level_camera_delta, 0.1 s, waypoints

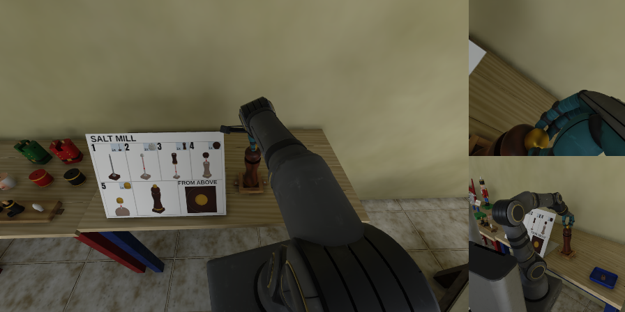R 64 428 435, -1 100 -1, 28 1 96, 17, tips 11 23 104, 20 54 105, 5 53 105. Base. Camera 1446, 0 74 67, 100 0 0

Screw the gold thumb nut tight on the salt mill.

R500500502500599498485t503513496i499494498m500496499 B500500500
